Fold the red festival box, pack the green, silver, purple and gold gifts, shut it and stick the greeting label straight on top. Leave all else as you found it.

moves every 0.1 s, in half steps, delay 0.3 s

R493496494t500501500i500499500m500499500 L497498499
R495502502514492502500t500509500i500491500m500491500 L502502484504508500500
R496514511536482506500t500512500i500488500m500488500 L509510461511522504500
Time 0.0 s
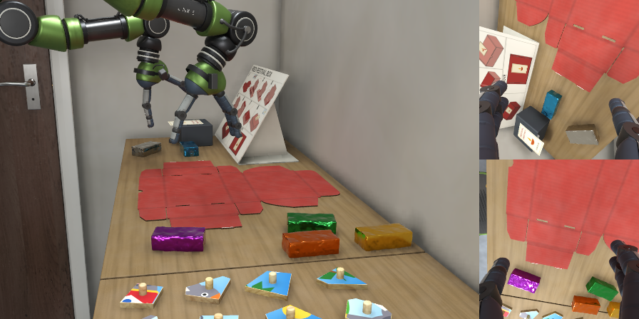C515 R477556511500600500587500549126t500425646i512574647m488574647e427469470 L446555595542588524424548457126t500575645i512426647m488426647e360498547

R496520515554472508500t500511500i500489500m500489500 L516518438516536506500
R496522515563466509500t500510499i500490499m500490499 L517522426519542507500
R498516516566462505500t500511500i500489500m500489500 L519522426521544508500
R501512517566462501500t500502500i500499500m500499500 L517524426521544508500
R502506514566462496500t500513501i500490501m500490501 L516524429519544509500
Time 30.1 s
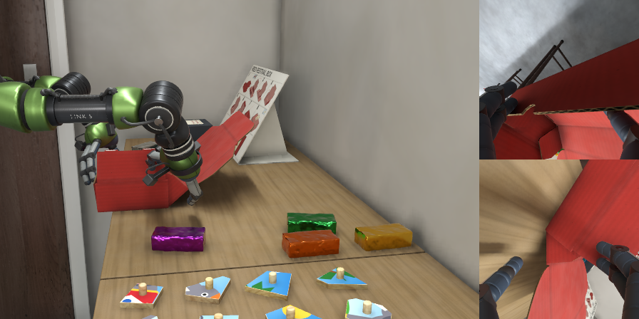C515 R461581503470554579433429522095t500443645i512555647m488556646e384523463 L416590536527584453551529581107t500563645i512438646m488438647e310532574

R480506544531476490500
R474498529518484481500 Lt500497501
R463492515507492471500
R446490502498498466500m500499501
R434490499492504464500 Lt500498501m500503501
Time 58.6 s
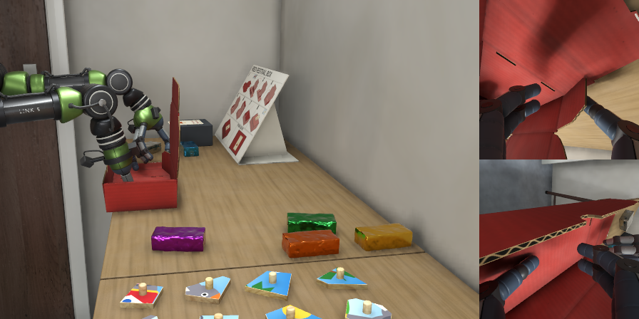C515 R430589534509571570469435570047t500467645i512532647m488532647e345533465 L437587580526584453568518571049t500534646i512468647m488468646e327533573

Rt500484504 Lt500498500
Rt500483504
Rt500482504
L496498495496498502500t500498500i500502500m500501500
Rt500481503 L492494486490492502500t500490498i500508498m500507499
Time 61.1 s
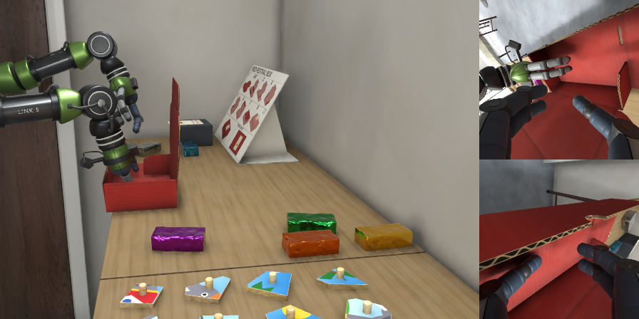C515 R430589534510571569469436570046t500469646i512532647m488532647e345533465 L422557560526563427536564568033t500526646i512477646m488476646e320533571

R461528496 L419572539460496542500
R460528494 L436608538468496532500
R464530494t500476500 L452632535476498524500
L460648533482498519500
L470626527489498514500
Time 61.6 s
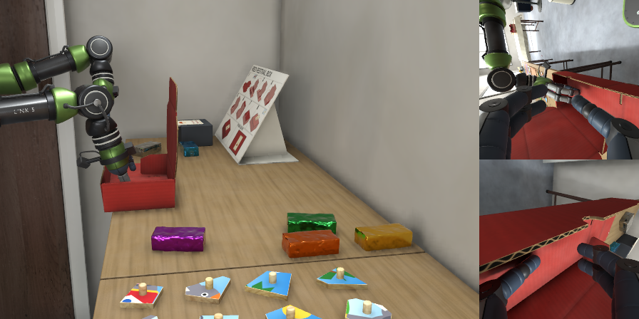C515 R428589534510571570468436570048t500467646i512532647m488532647e343533464 L401560567512543411508589544032t500525646i512477646m488476646e318533570

L481580515495498509500
hold
R486528498
hold
Rt500473501
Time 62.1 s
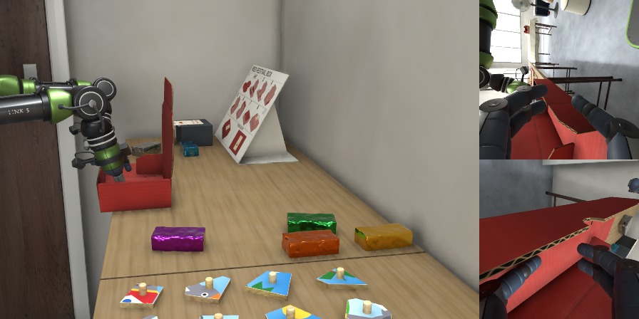C515 R426589534510571570468436570046t500468645i512532647m488532647e341533463 L394584573510534406496594533032t500525646i512477646m488476646e320533571

hold
Rt500473500
L503500501
L504500500
Rt500472500
hold
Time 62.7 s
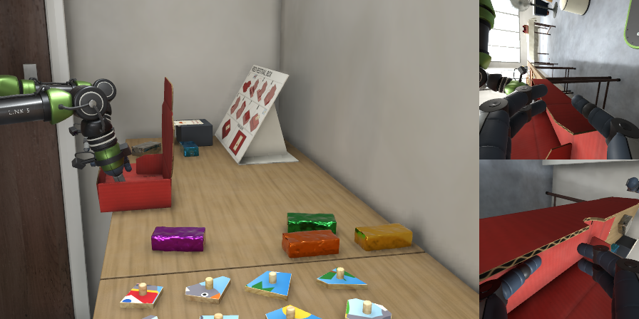C515 R426589534510571570468436570046t500468645i512532647m488532647e341533463 L394584573510534407496594534032t500525646i512477646m488476646e320533571

hold
L505500498500496500500
Rt500471500 L518500496500494500500
L550488504
L581476509
L591474498
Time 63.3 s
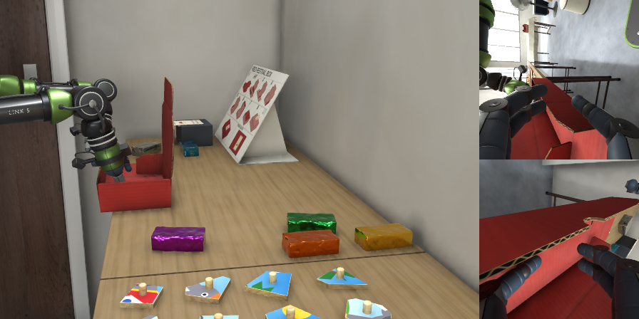C515 R426590534510571570468436570046t500468645i512532647m488532647e341533463 L396584573511534407496594534032t500525646i512477646m488476646e320533571

L583482476
L568490452
L554494434
L529494428
L502498427
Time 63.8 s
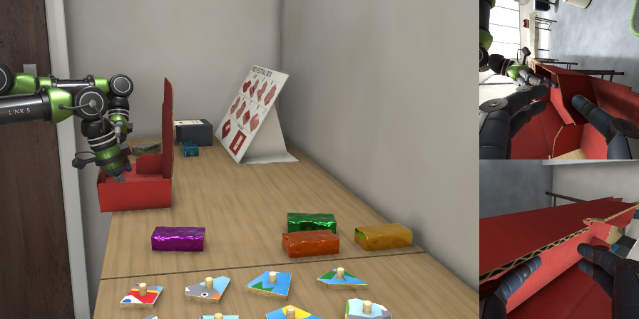C515 R426589534510571570468436570046t500468645i512532647m488532647e341533463 L410581571512534407495594534032t500525646i512477646m488476646e329532576

L477498436
L467500447t500499499
L471500465
L484492483t500503499i500495500m500496500
L494454501505498496500t500514500i500487500m500487500
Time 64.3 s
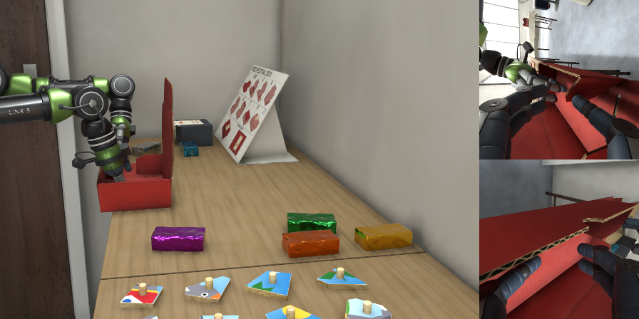C515 R426589534510571570468435570046t500468645i512532647m488532647e341533463 L413580556512535407495594534032t500525646i512477646m488476646e327533574

L497410512512496492500t500516500i500487500
L486390528531492482500t500515500
L475394542549490471500t500509499
L464406551562486463500t500501500m500498500
Rt500471500 L461414555568486461500t500496500
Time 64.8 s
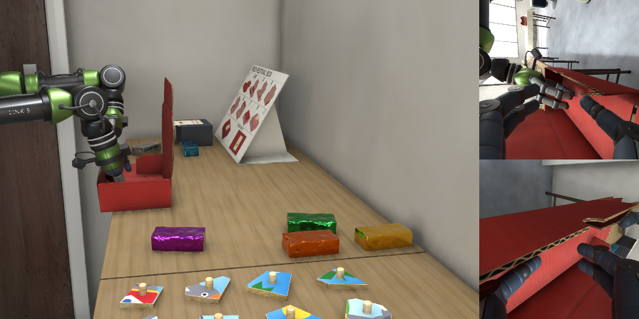C515 R426589534510571570468435570046t500468645i512532647m488532647e341533463 L410569556516540410499591541058t500540645i512465646m488465646e321533571

L461432555570484460500t500495501
L462454557570484460500
L462482557570484460500
L460502557570484460500
L460522557570484460500
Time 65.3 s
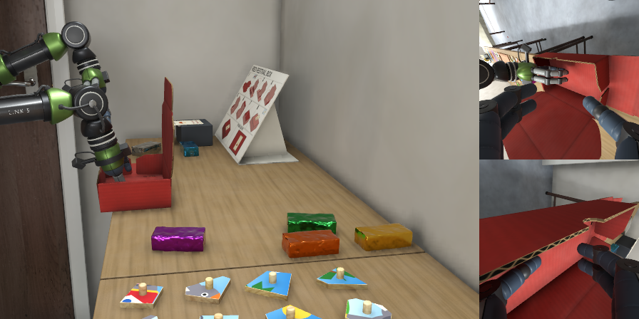C515 R426589534510571570468435569046t500468645i512532647m488532647e341533463 L403553568540570440514560579059t500539645i512463646m488463646e300531566

L460536557571484459500
L463558554570486460500
L463580550568486461500
L464602547564488462500
L467618548564488462500
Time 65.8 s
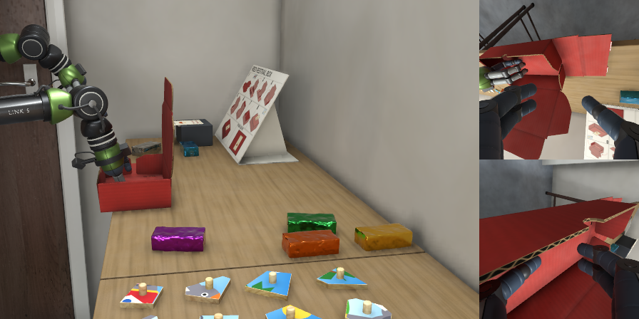C515 R426589534510571570468435569046t500468645i512532647m488532647e341533463 L395558582565574485513509599058t500538646i512463646m488463646e271519568

L470624546562490463500
L476626544559490465500
L486620533544492471500
L497614519527496481500
L504588509
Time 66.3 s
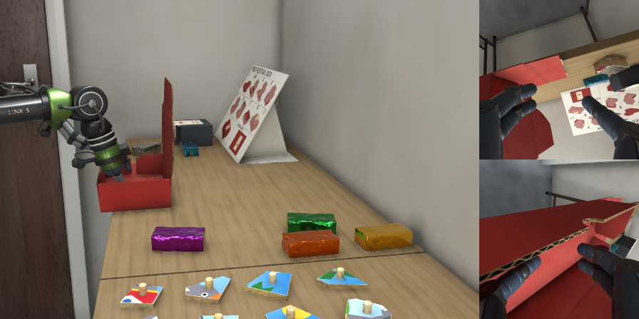C515 R426589534510571570468436569047t500468645i512532647m488532647e341533463 L388581594582553521500463593058t500538646i512463646m488463646e269517584

L503554503
hold
hold
hold
hold
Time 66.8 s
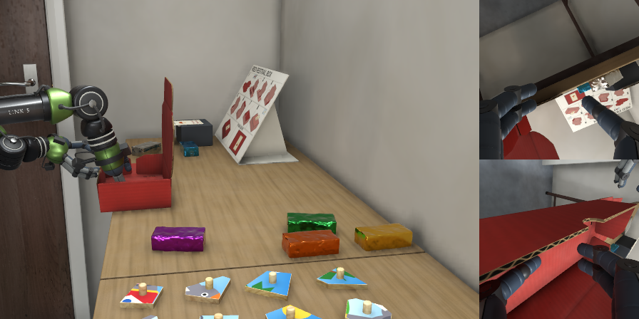C515 R426589534510571570468435569047t500468645i512532647m488532647e341533463 L388597596586543528495452588058t500538646i512463646m488463646e280523583

L520508506
L541516512
L560514517
Rt500472501 L560500517
L543474513501500502500
L523450512500500504500
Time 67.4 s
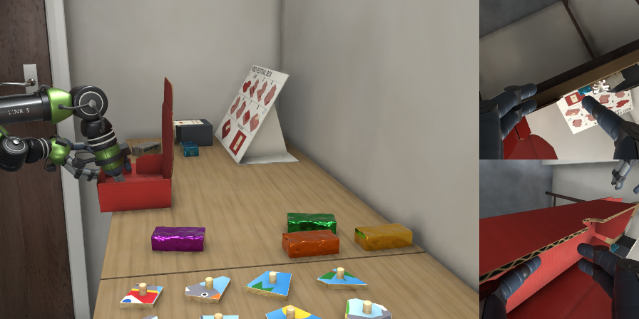C515 R426589534510571570468436570047t500468645i512532647m488532647e341533463 L391598597586543528495453588058t500538646i512463646m488463646e282525580

L511430506498502510500
L512418501494502516500
Rt500472500 L518412492492504521500
Rt500472500 L527410481490502526500
L535412466485500529500m500502500
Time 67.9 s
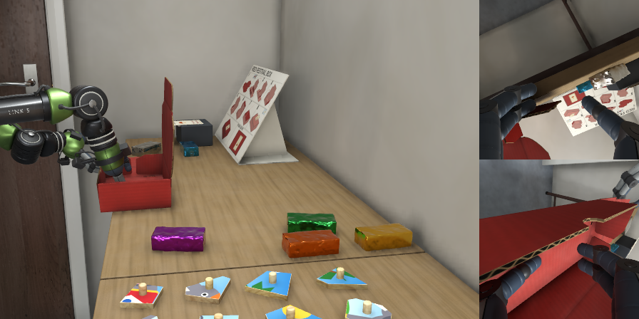C515 R426589534510571570468435570046t500468645i512532647m488532647e341533463 L399593600585545528496453588059t500538646i512463646m488462646e283525574

Rt500471500 L540418453479496531500m500503500
L547430433475494533500
L548442417475494533500
L545462416478494530500
L540480423480492524500
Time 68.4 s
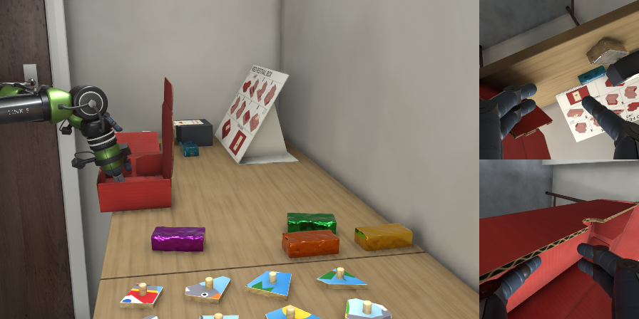C515 R426589534510571570468436569047t500468646i512532647m488532647e341533463 L404573594573564522505462592058t500538646i512463646m488463646e281524577

L534492434485492520500
L534498439484490518500m500499500
L537510437483486521500
L543524435478482525500m500498501
L543540439477478528500
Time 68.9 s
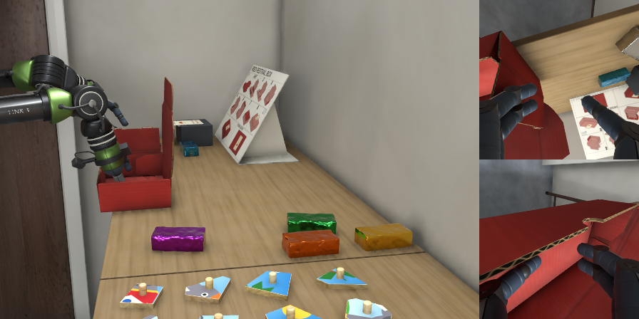C515 R426589534510571570468436570046t500468646i512532647m488532647e341533463 L413567578559579515506477597058t500538646i512463646m488465646e298530578

Rt500470500 L541554451477474528500m500498500
L535568466483474525500
Rt500470499 L529580482485476520500i500494502
L519588503487478515500i500492502
L509588520488478508500t500496500i500502501m500504500
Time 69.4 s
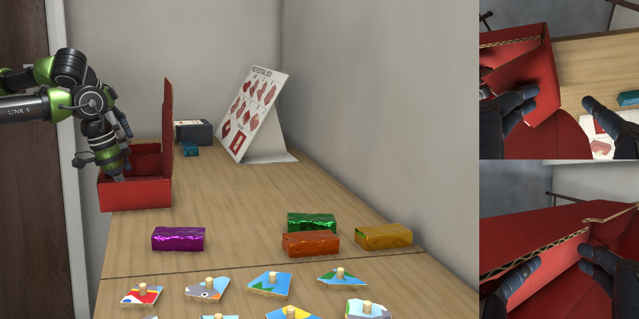C515 R426589534510571570468436570047t500468646i512532647m488532647e341533463 L420574566542590510494492600056t500538646i512468645m488463647e319533572

L503568527493480503500t500495500i500505500m500505500
L500542524496484500500t500495500i500500499m500505500
Rt500469500 L500520515t500495500i500498500m500505500
L499510507t500495500i500498500m500505500
Lt500495500m500501500
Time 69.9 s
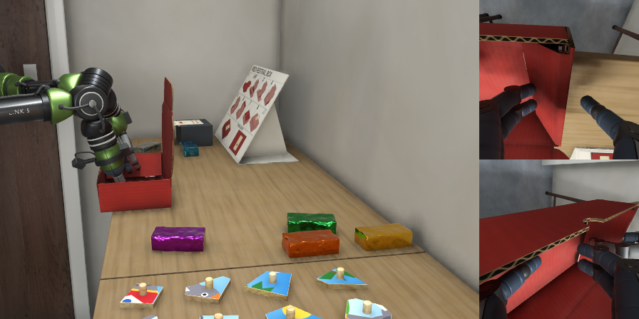C515 R426589534510571570468435569046t500468645i512532647m488532647e341533463 L423589567533594508480499598055t500536646i512464647m488465647e325533570

Lt500494500
Lt500494500
Lt500494500m500501500
Lt500494500m500501500
Lt500494500
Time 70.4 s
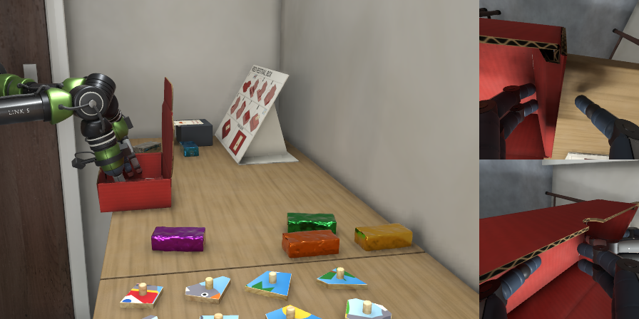C515 R426589534510571570468435569046t500468645i512532647m488532647e341533463 L423591568534594508477500597048t500529646i512462647m488466647e326533570

Rt500469499 Lt500494500m500501500
Lt500494500
Lt500494500
Lt500494500m500501500
Lt500494500
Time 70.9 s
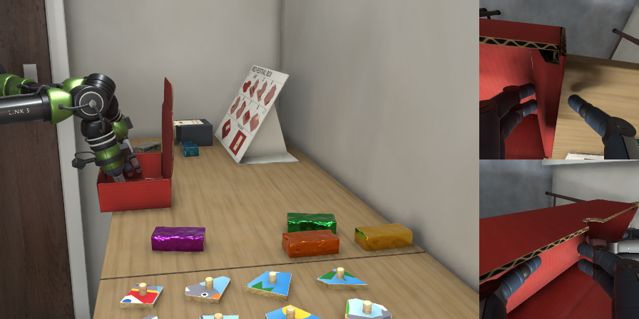C515 R426589534510571570468435569046t500468645i512532647m488532647e341533463 L423591569534594508477500597038t500519646i512462647m488465647e326533570

Lt500494500
Lt500494500
L501500502t500496500m500501500
L501498502t500494497i500506500m500506499
L501496502t500487492i500513498m500513497
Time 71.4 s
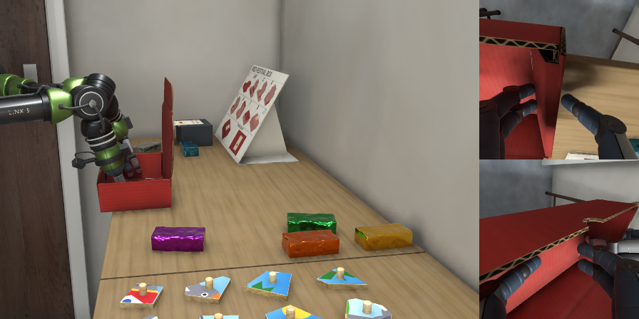C515 R426589534510571570468435569047t500468645i512532647m488532647e341533463 L423591569534594508477500597030t500511646i512462647m488465647e326533570

L500494500t500480486i500521496m500521495
Rt500470500 L500492500t500480486i500521495m500521494
L502490499t500479487i500521495m500521495
L502488499
Li500518496
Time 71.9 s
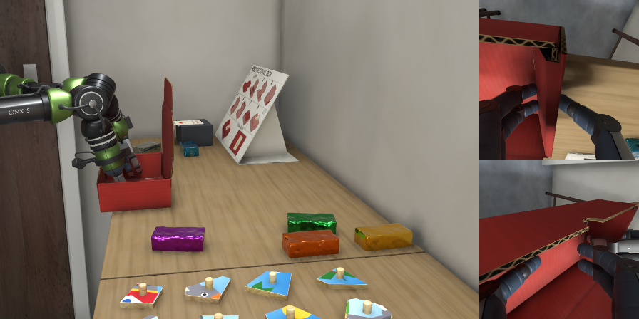C515 R426589534510571570468435569046t500468645i512532647m488532647e341533463 L423591569533594508477500597019t500503643i512466646m488469646e326533570

L501486497t500478487m500518495
Lt500478487
Lt500478488m500514496
Lt500478487i500509498
Lt500478486i500510497m500515495
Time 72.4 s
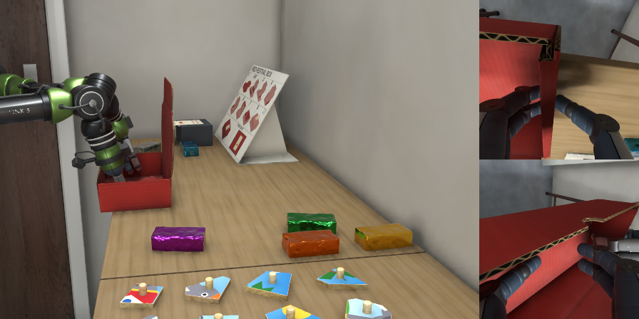C515 R426589534510571570469436570046t500468645i512532647m488532647e341533463 L423591569533594508476499597005t500500642i512478645m488478645e326533570

Lm500516495
Lm500516494
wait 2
Rt500471500 L502502495
L499512498
L498522501
L497530503
R488528497 L497530503
R488524497 L498526501t500480487i500515496m500518494
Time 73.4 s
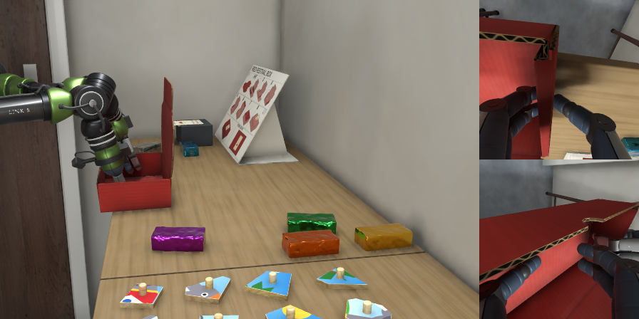C515 R426589534510571570469436570046t500468645i512532647m488532647e341533463 L423591570533594509477499597004t500499643i512478645m488478646e325533570

R490500498 L499512498
R493476499 L500498496
R495472498 L500496496
Rt500479499
Rt500490500 L498498496501498502500
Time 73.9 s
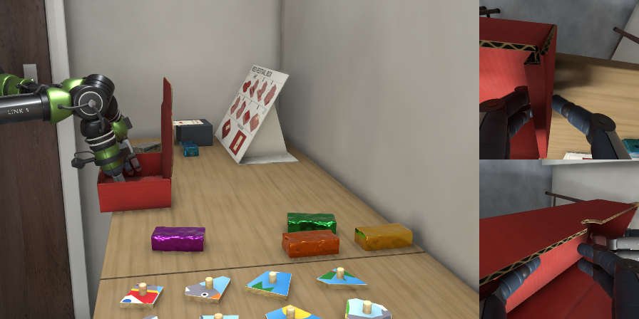C515 R425589534510571570468435569048t500466645i512532647m488532647e341533463 L423592570535593507477501597003t500497641i512476645m488476645e325533570

Rt500498500
Rt500503501
Rt500507500
Rt500511500
Rt500514499
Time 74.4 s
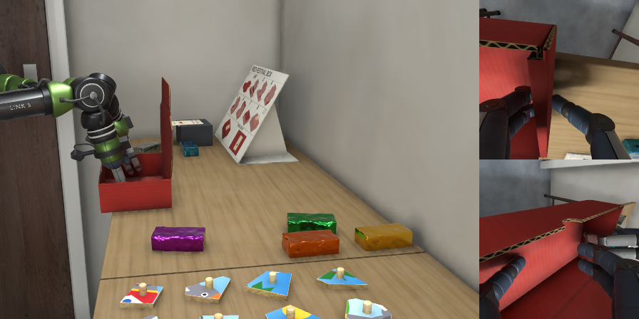C515 R425585534508571570470435570068t500447647i512532647m488532647e341533463 L423591570533594508476500597004t500497642i512476645m488476645e325533570

R496496502t500513499
R493496503t500510499 L496500500
R492496501
R494498501
Lt500484490i500513496m500516495
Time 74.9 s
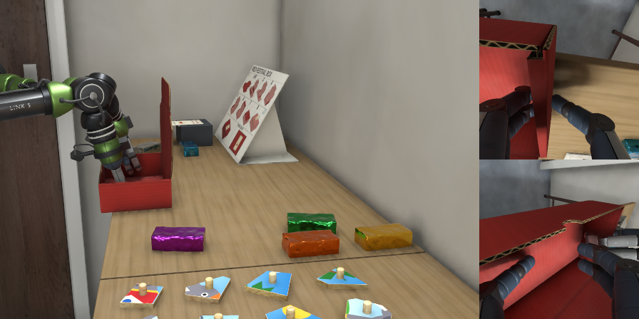C515 R425585534507571570471434569051t500463646i512532647m488532647e341533463 L423591570533594508476500597004t500496642i512476645m488476645e325533570

Lt500488493i500510497m500513497
hold
Lt500487493
B502500500
B509500500
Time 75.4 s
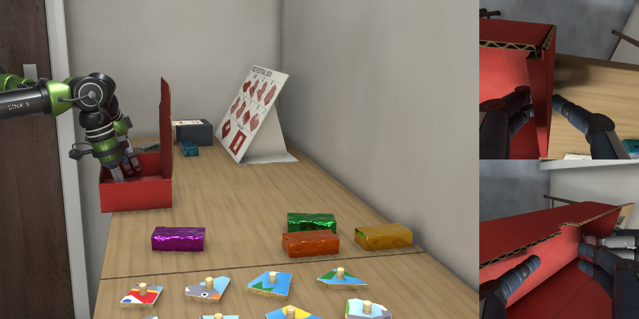C515 R424585534507571570471434569047t500467646i512532647m488532647e341533462 L422591570533594508476500597004t500497642i512476645m488476646e325533570

B520499500
B533499500
Lt500485490i500512496m500516495 B543499500
Lt500483488i500515495m500518494 B551499500
Lt500480486i500517495m500520493 B556498500
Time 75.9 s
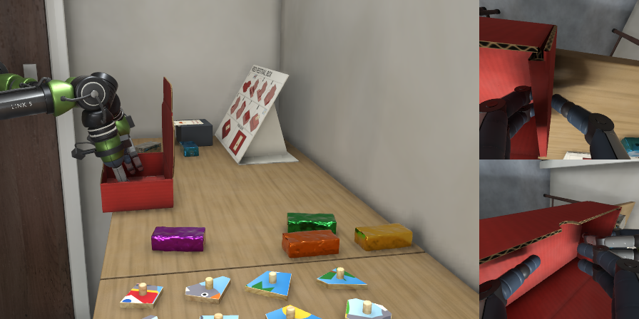C515 R428584535508571570470434569047t500467646i512532647m488532647e348533464 L426591570533594508476500597004t500497643i512476645m488475646e332533571

B557498500
Lt500485490i500513496m500516495 B555498501
Lt500486491 B551499501
Lt500483489i500515496m500518495 B544499500
B534499500
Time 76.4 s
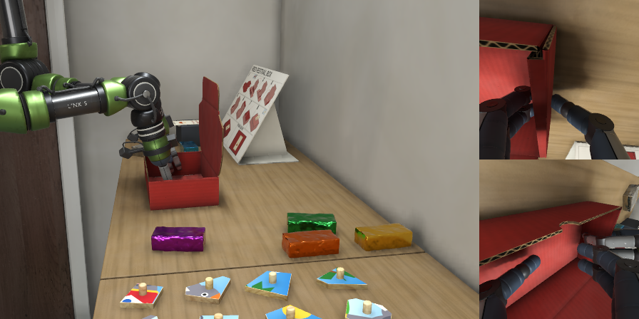C515 R454585539507571570471434569047t500467646i512532647m488532647e370533467 L452591575533594508476500597004t500496642i512476645m488476646e354533575

Lt500486492i500511497m500515496 B523499500
Lt500484490i500514496m500517495 B511500500
Lt500482488i500516495m500519494
Lt500481486i500517494m500520493
Lt500484490i500514496m500517495
